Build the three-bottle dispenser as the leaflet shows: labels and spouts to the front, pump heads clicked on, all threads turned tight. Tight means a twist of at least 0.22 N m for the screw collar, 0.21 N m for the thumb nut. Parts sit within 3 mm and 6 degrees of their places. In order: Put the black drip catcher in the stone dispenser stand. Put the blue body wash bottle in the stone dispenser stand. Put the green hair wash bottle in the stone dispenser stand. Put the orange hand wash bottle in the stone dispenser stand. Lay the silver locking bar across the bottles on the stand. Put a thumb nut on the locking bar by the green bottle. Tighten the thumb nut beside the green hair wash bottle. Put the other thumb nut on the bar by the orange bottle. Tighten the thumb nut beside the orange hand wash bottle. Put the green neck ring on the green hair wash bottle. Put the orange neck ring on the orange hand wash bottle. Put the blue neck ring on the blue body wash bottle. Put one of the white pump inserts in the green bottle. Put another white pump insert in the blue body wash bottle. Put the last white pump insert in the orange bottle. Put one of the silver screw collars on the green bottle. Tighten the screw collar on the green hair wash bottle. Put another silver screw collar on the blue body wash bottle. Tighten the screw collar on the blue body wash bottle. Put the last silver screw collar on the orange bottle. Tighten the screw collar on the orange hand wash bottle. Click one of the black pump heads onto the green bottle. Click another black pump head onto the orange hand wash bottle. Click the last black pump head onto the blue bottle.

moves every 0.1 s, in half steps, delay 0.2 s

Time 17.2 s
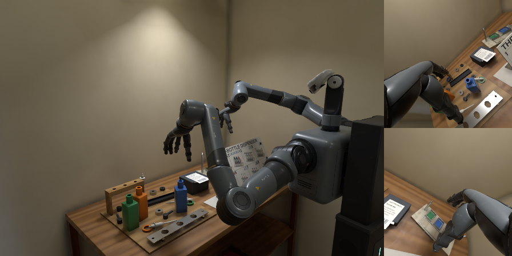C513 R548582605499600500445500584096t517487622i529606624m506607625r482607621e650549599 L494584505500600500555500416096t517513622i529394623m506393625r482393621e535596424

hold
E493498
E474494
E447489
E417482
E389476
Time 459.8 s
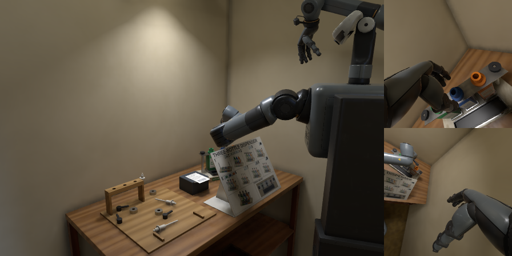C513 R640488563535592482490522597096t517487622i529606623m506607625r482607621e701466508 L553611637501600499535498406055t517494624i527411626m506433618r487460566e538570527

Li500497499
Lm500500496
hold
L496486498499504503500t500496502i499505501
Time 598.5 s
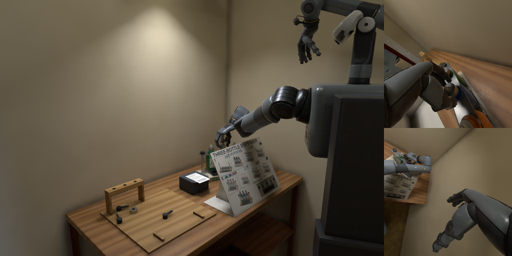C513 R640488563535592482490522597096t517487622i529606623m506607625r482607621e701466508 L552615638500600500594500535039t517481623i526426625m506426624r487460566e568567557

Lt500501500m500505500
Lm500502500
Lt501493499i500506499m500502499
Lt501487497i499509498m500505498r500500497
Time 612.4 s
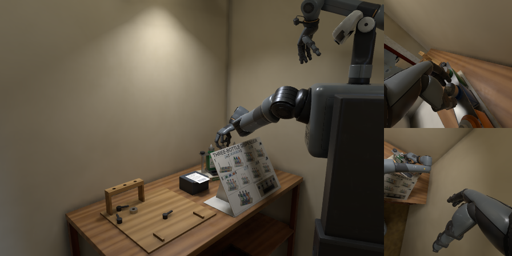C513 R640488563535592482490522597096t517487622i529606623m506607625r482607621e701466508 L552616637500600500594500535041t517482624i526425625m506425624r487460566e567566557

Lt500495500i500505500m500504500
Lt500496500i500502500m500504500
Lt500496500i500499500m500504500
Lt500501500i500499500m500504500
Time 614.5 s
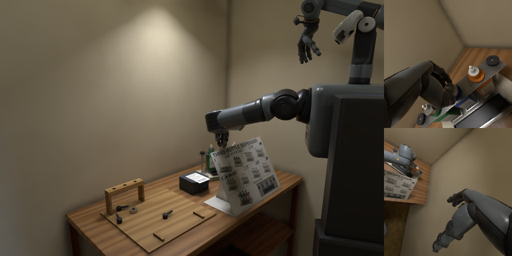C513 R640488562535592483490522597096t517487622i529606623m506607625r482607621e701466508 L553616637499600499520499402028t516476623i526430624m506433624r487459557e532556529

L502502503500544500500
L501502502502514499500
hold
hold
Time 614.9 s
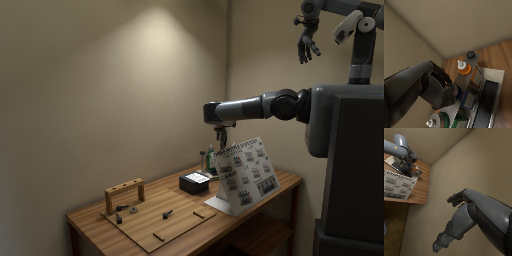C513 R640488563535592482490522597096t517487622i529606623m506607625r482607621e701466508 L552616637499600500476500403028t516476623i526430624m506433623r486457556e529547529

Lt502487497i500505499m500504499
Lt500496500i500502500m500501500
Lt500501500i500499500m500499500
L501502502500492500500t500501500i500499500m500499500
L501504502500464500500t500501500i500498500m500498500e502520496
L501502502500434500500t500501500i500497500m500497500
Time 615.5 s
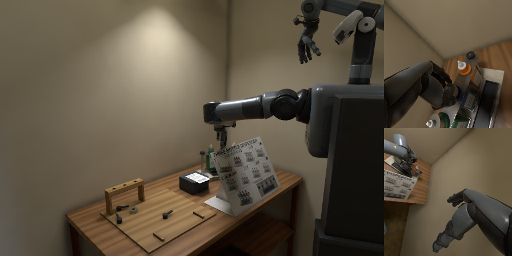C513 R640488563535592482490522597096t517487622i529606623m506607625r482607621e701466508 L553616638500600500476500403031t516478624i526430624m506432624r486457556e529547529

L500500500502416499500t501503500i500496500m500496500
L500498500503408501500i500498500
L501498502501406502500m500497500r500501502
L501498502501404502500i500499500r500501505
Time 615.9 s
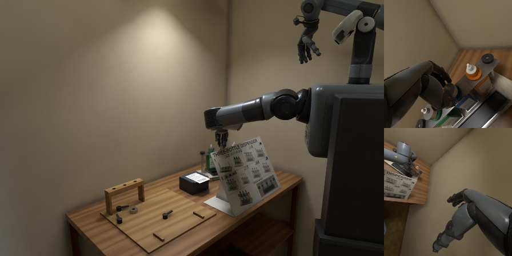C513 R640488563535592482490522597096t517487622i529606623m506607625r482607621e701466508 L552616637501600499526499404037t516481624i526426624m506428624r486457556e530553529

L501498502501402502500m500498501r500501505
L503500501501404502500r500501505
L503498498501404502500r500501505e576526565
L503498498498404501500r500501505
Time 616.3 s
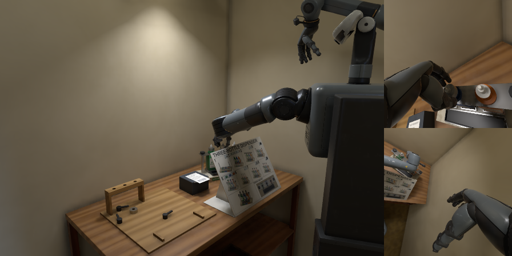C513 R640488563535592482490522597096t517487622i529606623m506607625r482607621e701466508 L552616638501600500583499445040t517482624i526425625m506425624r487458561e540563537

L503498498498408501500
L503498498498418501500
L503498498499448503500
hold
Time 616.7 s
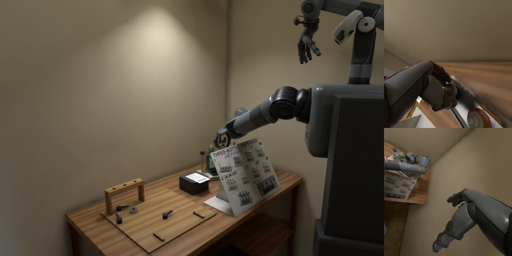C513 R640488563535592482490522597096t517487622i529606623m506607625r482607621e701466508 L552616638501600500599499511040t517482624i526425625m506425625r487460567e557568550

hold
L499498498500500500500
Lt500497500i500502500m500503500
Lt500495500i500505500m500505500
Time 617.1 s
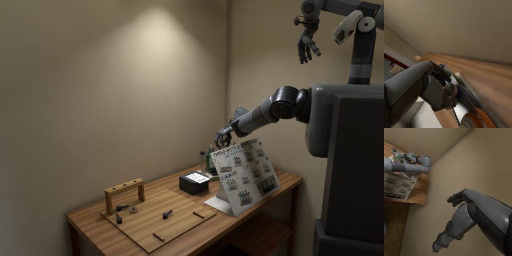C513 R640488563535592482490522597096t517487622i529606623m506607625r482607621e701466508 L552616638500600500596500526040t517482624i526425625m506425625r487460567e564567555

Lt500495500m500505500
Lt500495500i500505500m500506500
Lt500496500i500499500m500506500
Lt500498499i500501499m500502499
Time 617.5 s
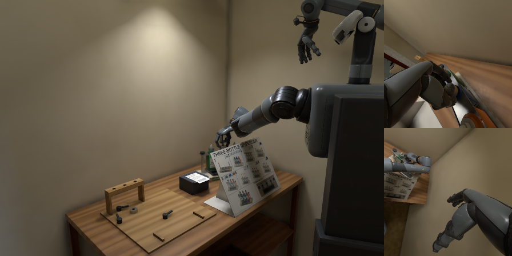C513 R640488563535592482490522597096t517487622i529606623m506607625r482607621e701466508 L552616638500600500596500527032t517477624i526428625m506430625r487460567e564567555

Lt501491498i500505499m500503498r500500498
Lt501489498m500504498r500500497
L501500502500506500500t501491498
L500500500500536500500t501490498m500505498r500500497
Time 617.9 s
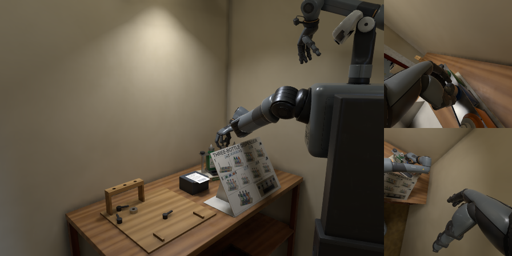C513 R640488563535592482490522597096t517487622i529606623m506607625r482607621e701466508 L552616638500600500596500527029t517476623i526429624m506431625r487460566e564567555

L498500501500568500500t501489497i500506499m500506498r500500497e429504453
L498500501499584498500t501487497i499507499m500507498r500500497
L498500501499590498500t501488497m500506498r500500497
L498502504500590500500t501486497m500507498
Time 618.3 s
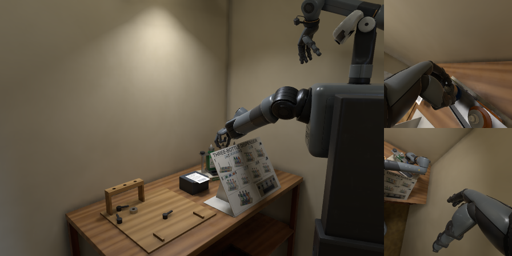C513 R641488563535592482490522597096t517487622i529606623m506607625r482607621e701466508 L552616638500600500600500492028t517475623i526429625m506431625r487460562e557568550

L499502503500592500500t502484496i499507498m500507497r500499497e427466442
L499502503499592498500t502482495
L499502503499590498500r500499498
L499502503499592498500r500499499
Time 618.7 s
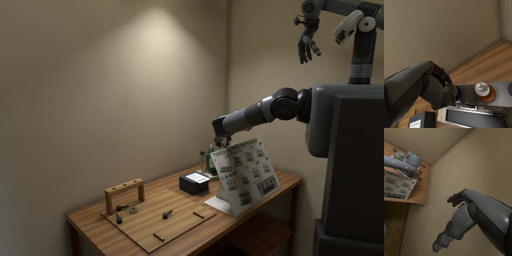C513 R640488563535592482490522597096t517487622i529606623m506607625r482607621e701466508 L553616637499600500572500430028t516476623i526430624m506432624r487459558e540563537

L499502503499590498500
L499502503499586498500
L499502503501576497500e487456501
L499502503502546499500
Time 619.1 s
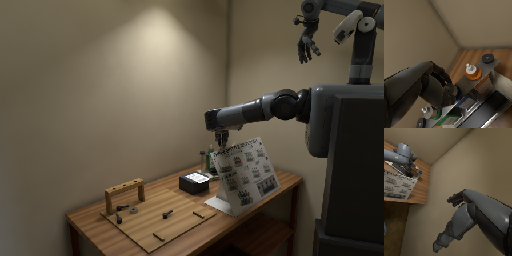C513 R640488563535592482490522597096t517487622i529606623m506607625r482607621e701466508 L553616637499600499511499401028t516475623i526430624m506432624r487458557e530554529

hold
hold
hold
Lt501491498i500504499m500503499
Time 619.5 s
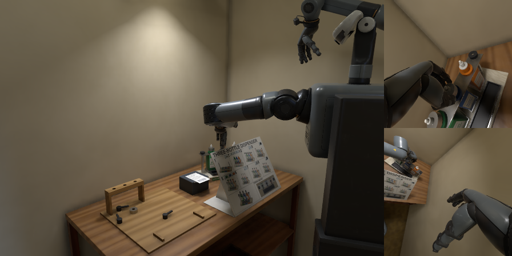C513 R640488563535592482490522597096t517487622i529606623m506607625r482607621e701466508 L553616637500600500483500401028t517476623i526430624m506432624r487458557e529548528

Lt500499500i500501500m500501500
Lt500501500i500499500m500499500
L501502502499492498500t500501500i500498500m500498500
L500502500500464500500t500501500i500497500m500497500
L500500500500432500500t500501500i500497500m500497500
L501498502500414500500t500502500m500497500
L501498502503408501500
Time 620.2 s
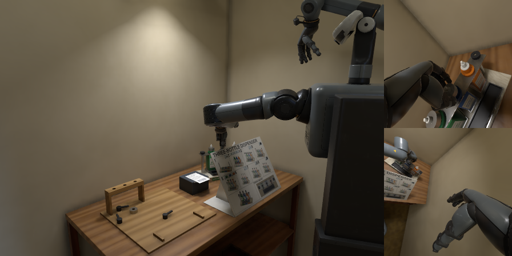C513 R640488563535592482490522597096t517487622i529606623m506607625r482607621e701466508 L553616638500600500495500400033t516479623i526428624m506430624r487458557e529549528

L500500500501404502500m500497500r500501501
L500498500501404502500r500501504
L503498501501404502500t500501500i500499500r500502506
L503500501499404503500m500499500r500501506e573530562
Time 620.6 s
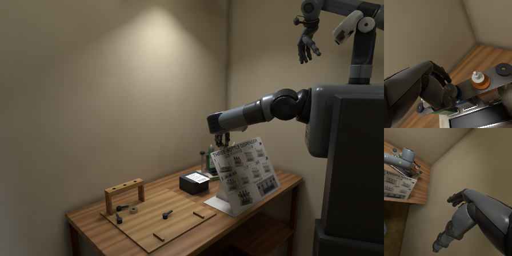C513 R640488563535592482490522597096t517487622i529606623m506607625r482607621e701466508 L552616638501600499559499419037t516481623i526426624m506427624r487458557e535560533

L502498499499406503500r500500505
L503498498499406503500r500500504
L503498498499408503500
L503498498498418501500
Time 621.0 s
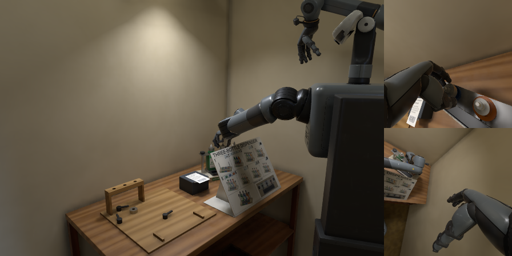C513 R640488563535592482490522597096t517487622i529606623m506607625r482607621e701466508 L552616638501600500597499478039t516481623i526426624m506425624r487460564e550567545

L503498498498450501500
hold
hold
hold
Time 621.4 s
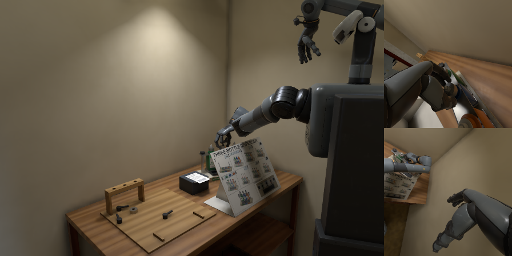C513 R641488563535592482490522597096t517487622i529606623m506607625r482607621e701466508 L553616638501600500594500533040t516481623i526426624m506425624r487460567e566566556

hold
Lt501497500i500501500m500502500
Lt501495500i500503500m500504500
hold
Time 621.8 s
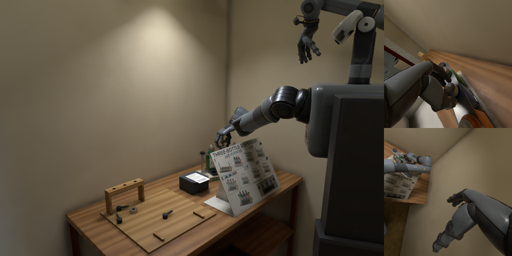C513 R640488563535592482490522597096t517487622i529606623m506607625r482607621e701466508 L552616638500600500594500534040t516481623i526426624m506425624r487460567e567566557

Lt500496500i500503500m500504500
Lt500497500i500498500m500504500
Lt500501500m500504500
Li500499500m500499500
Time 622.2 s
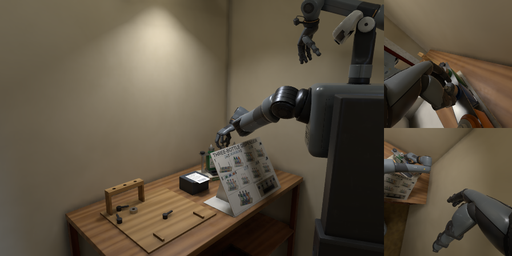C513 R640488563535592482490522597096t517487622i529606623m506607625r482607621e701466508 L552616638500600500594500534032t517477623i526428624m506429624r487460567e567566556

Lt500493499i500504500m500502499r500500499
Lt501487497i499507499m500505498r500500497
Lt501490498i500504500m500504499
L500500500500506500500t501491498i500504500m500504499r500500497
L498500501500536500500t501489498i500505500m500505499r500500497e457506473
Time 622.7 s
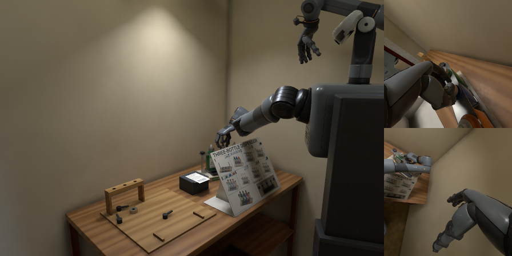C513 R640488563535592482490522597096t517487622i529606623m506607625r482607621e701466508 L552616638500600500594500533030t517476623i526428624m506431624r487460565e567566557

L498500501502570499500i500505499r500500497
L496500500502588499500t501488497i500506498m500507498r500500497
L497502502500592500500t501486496i500507498r500500497
L498502504499594498500t502483496m500507498e418476439
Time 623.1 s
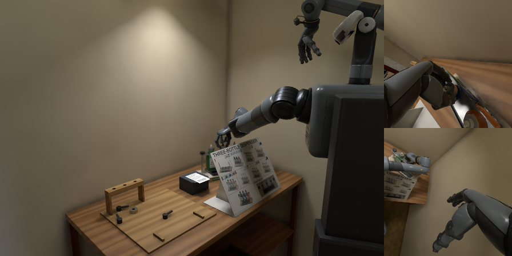C513 R641488563535592482490522597096t517487622i529606623m506607625r482607621e701466508 L553616638500600500600500507029t517475623i526428625m506431624r487460561e558567551

L498500504499596498500r500499498
L498500504500596500500
L500500504499596498500r500499499
L500502504499596498500
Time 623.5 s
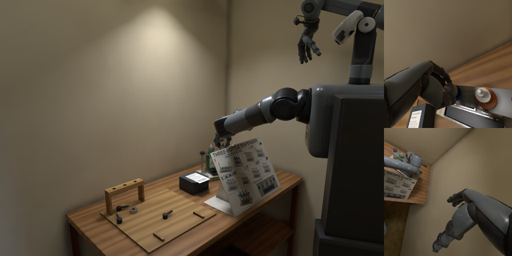C513 R640488563535592482490522597096t517487622i529606623m506607625r482607621e701466508 L552617637500600499581500441028t517476623i526430624m506433624r487459558e541563538

L500502504501594497500m500505498r500499499e464446473
L502502503501590497500
L502502503499580498500
L502500503502548499500
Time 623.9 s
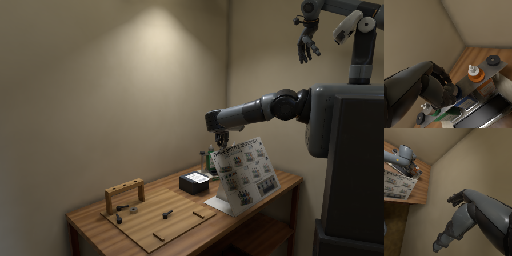C513 R640488562535592483490522597096t517487622i529606623m506607625r482607621e701466508 L552616637499600499522499402028t517476623i526430624m506433624r487458557e530554529

L502500503502516499500
hold
hold
Lt501487497i500504499m500504499
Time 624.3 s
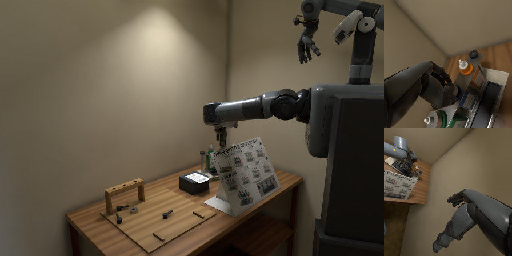C513 R640488563535592482490522597096t517487622i529606623m506607625r482607621e701466508 L552616637500600500484500401028t517475623i526430624m506433623r486458557e529548528

Lt500496499i500501500m500501500
Lt500501500i500499500m500499500
L502500503499494498500t500501500
L501500502499464498500t500501500i500498500m500498500
L500500500500434500500t500501500i500497500m500497500
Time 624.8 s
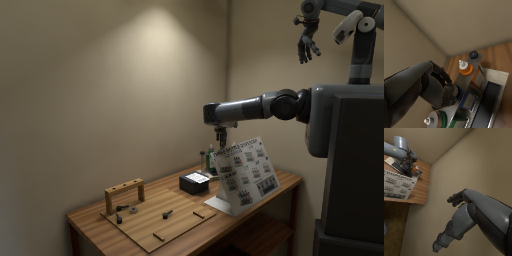C513 R640488563535592482490522597096t517487622i529606623m506607625r482607621e701466508 L552616638500600500484500401030t517478624i526429624m506433623r486458557e529548529

L500500500501418502500t501502500i500496500m500496500
L503498501501408502500i500499500
L501498502501408502500i500501500m500498500r500500501
L500500500501406502500t500502500i500501501m500498501r500501505
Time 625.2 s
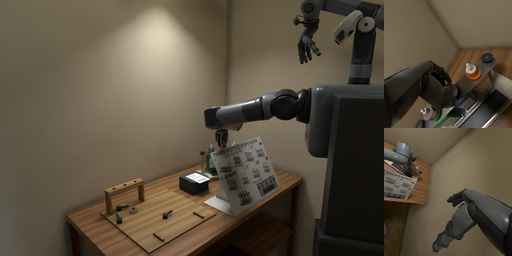C513 R640488563535592482490522597096t517487622i529606623m506607625r482607621e701466508 L553617638501600499525499403036t517480624i526426624m506429623r486458557e531553529

L502500499501406502500t499501500i500499501m500497501r500502506
L502498499501408502500r500502506
L502498499501408502500r500501505e575522564
L503498498499408503500
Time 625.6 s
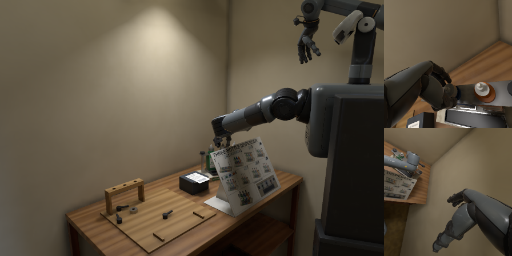C513 R640488563535592482490522597096t517487622i529606623m506607625r482607621e701466508 L552617638501600500582499442039t517482624i526426625m506426624r487459561e541564538

L503496498499410503500r500500502
L503498498499418503500
L503500498499450503500
hold
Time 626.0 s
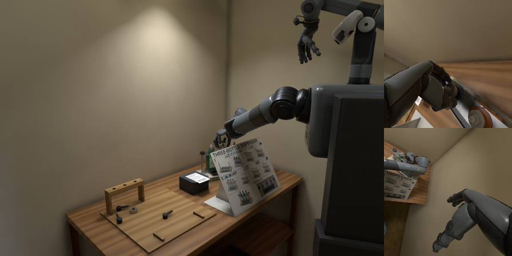C513 R640488563535592482490522597096t517487622i529606623m506607625r482607621e701466508 L552617638501600500600499507040t517482624i526425625m506425624r487460566e558567551

L499498498
hold
Li500499500
hold
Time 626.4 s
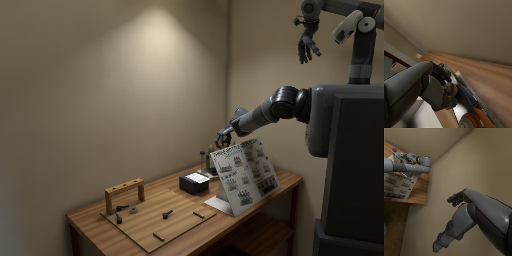C513 R641488563535592482490522597096t517487622i529606623m506607625r482607621e701466508 L553617638500600500596500529040t517482624i526425625m506425624r487460566e565566555

Lt500494500i499506500m500505500
Li499506500
Lt500495500i499506500m500505500
Lt500495500i500501500m500505500
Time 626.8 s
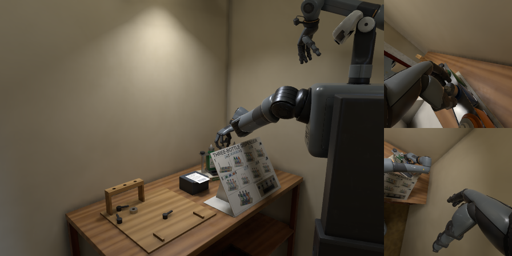C513 R640488563535592482490522597096t517487622i529606623m506607625r482607621e701466508 L552617638500600500596500529038t517481624i526426625m506426624r487460566e565566555

Lt500501500m500505500
Lt500499500i500503500m500501500
Lt501492498i499507499m500502499
Lt501486497i499509498m500505498r500500497
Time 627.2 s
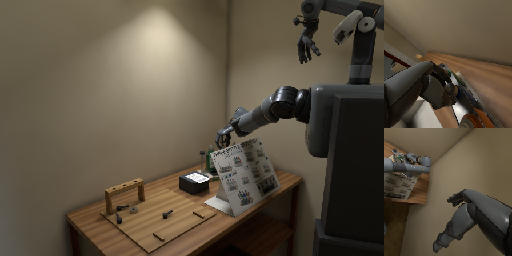C513 R640488563535592482490522597096t517487622i529606623m506607625r482607621e701466508 L552617638500600500596500529031t517478624i526429625m506432625r487460566e565566555

L501500502499522498500t501486497
L499500503499564498500t501486497i499509498m500506498r500500497e434506457
L498500501500594500500t502486497m500507498r500500497
L498500501502604499500t503484496i499510497m500508497r500500497
L498502501499608498500t503482495i499511497m500508497r500500497e407472429
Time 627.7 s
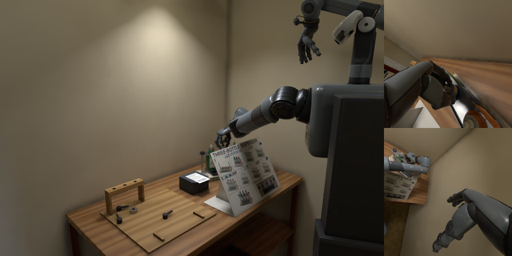C513 R641488563535592482490522597096t517487622i529606623m506607625r482607621e701466508 L552617638500600499600500507028t516475624i526431625m506432624r487460563e558567551

L499502503500608500500t502480495m500508497r500500497
L499502503500608500500t502480495
L499502503499608498500r500499498e444444450
L499502503499606498500
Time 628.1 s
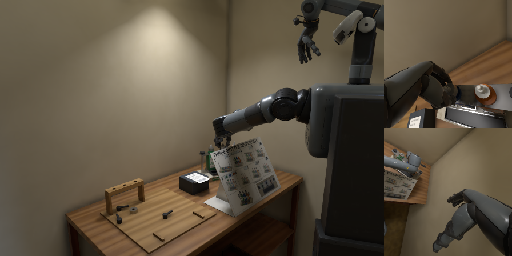C513 R640488563535592482490522597096t517487622i529606623m506607625r482607621e701466508 L552617637500600500574500433027t516476624i525432625m506433624r487460559e539562536

L501502502499604498500
L499502503502576499500t503480495r500499499e484450498
L499502503502534499500
L499500503
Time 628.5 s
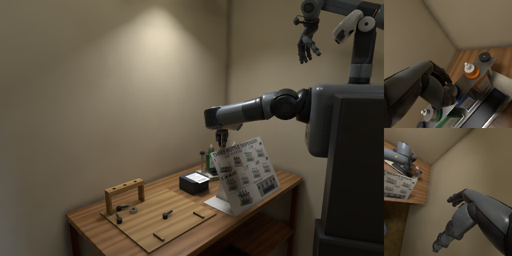C513 R640488563535592483490522597096t517487622i529606623m506607625r482607621e701466508 L553617637499600499503499400027t516476624i525432625m506433624r487459557e529550529

hold
hold
Lt501490498i500505499m500503499
L501502502t499500500i500501500m500500501
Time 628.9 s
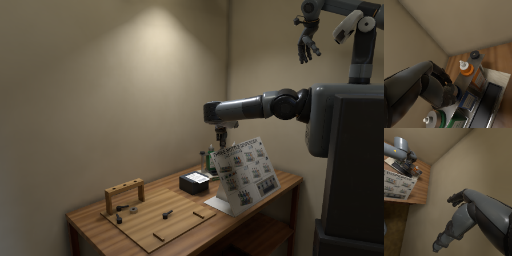C513 R640488563535592482490522597096t517487622i529606623m506607625r482607621e701466508 L553617637500600500488500401027t517476624i525432625m506433624r487458557e529547529

Lt500501500i500499500m500499500
L501502502500492500500t500501500i500498500m500498500
L500502500500460500500t500501500i500497500m500497500e505530497
L500500500500424500500t500502500i500497500m500497500
L500500500502402499500t500504500i500496500m500495500r500501504
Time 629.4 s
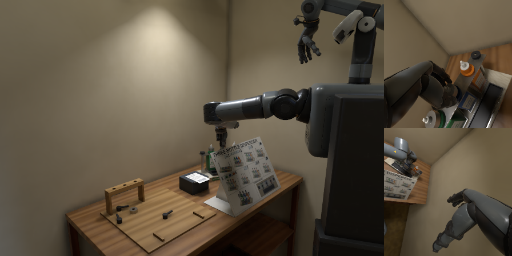C513 R640488563535592482490522597096t517487622i529606623m506607625r482607621e701466508 L553617638500600500494500400032t517479624i526430625m506432624r487458557e529547529

L501498502503394501500t500503500m500495500r500501505
L501498502501392502500t500501500i500498500r500501505
L503498501501392502500i500499500r500501506
L502498499499394503500e577532567
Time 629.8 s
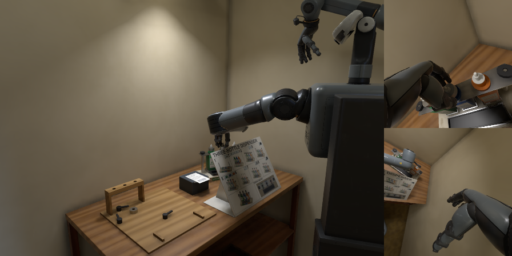C513 R640488563535592482490522597096t517487622i529606623m506607625r482607621e701466508 L553617638501600500562499422040t517482624i526426625m506426624r487459561e534559532

L502498499499396503500
L502496499499396503500
L504498495499406503500r500500501
L505498497499442503500
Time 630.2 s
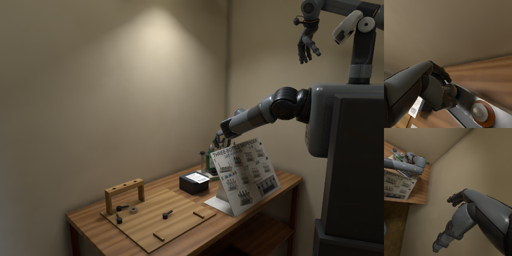C513 R640488563535592482490522597096t517487622i529606623m506607625r482607621e701466508 L552617638501600500599499490040t517482624i526425625m506425624r487460566e550567546

L502498499498480501500
hold
hold
hold
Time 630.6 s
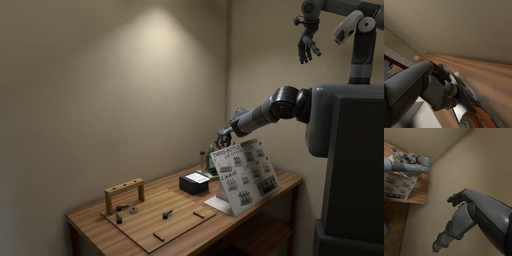C513 R641488563535592482490522597096t517487622i529606623m506607625r482607621e701466508 L553617638501600500597500525041t517482624i526425625m506425624r487460567e564567555

hold
Lt500494500i499505500m500505500
hold
Lt500494500i499506500m500505500
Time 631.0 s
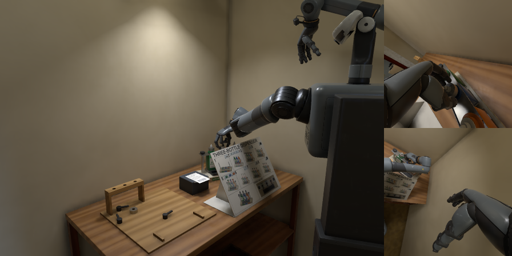C513 R640488563535592482490522597096t517487622i529606623m506607625r482607621e701466508 L552617638500600500597500525040t517482624i526425625m506425624r487460567e564567555

Lt500495500i500501500m500505500
Lt500499499i500502499m500501500
L502500499t501485496i499508498m500505498r500499499
Lt503472491i499514496m500511495r500500497
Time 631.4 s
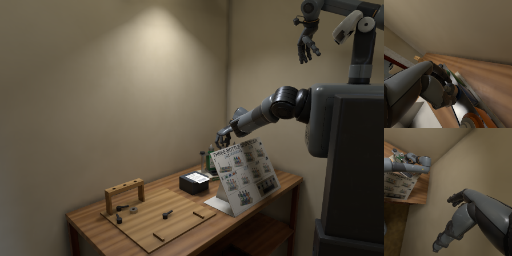C513 R640488563535592482490522597096t517487622i529606623m506607625r482607621e701466508 L552617638500600500597500525031t517477624i526429625m506431625r487460567e564567555

hold
L500498500500518500500i499515496m500511496r500500497
L498498501500548500500r500500497
L498498501500572500500t503473491i499516496m500512496r500500497e426498452
L498500501500580500500t503470489i499517495m500513495r500500497
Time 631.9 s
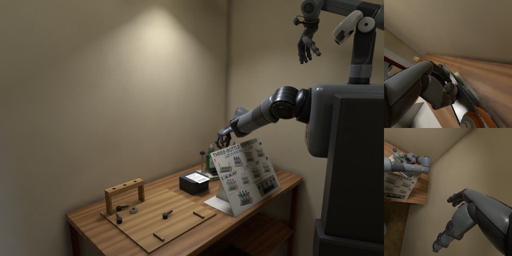C513 R641488563535592482490522597096t517487622i529606623m506607625r482607621e701466508 L553617638500600500598500520027t516474623i526430624m506431624r487460563e562567554

L499500503500564500500t502466487i498519495m500514495r500500497
L502500506502530499500t501465486i498521494
L503500508502510499500r500499498
hold
